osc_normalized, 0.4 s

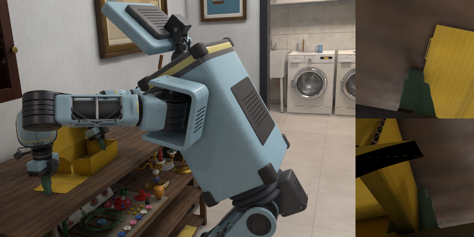R 543 -111 819, -38 -4 -93, 9 -100 1, 10. L 530 277 812, 0 0 -100, 9 -100 0, 0. Base. Camera -365 1176 1344, 39 -89 -25, -92 -39 -5

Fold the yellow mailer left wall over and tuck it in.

[0.000, 0.000, 0.000, 0.000, 0.000, 0.000, 0.85, -0.001, 0.000, 0.038, -0.340, -0.023, -0.001, 0.99, 0.000, 0.000, 0.000]
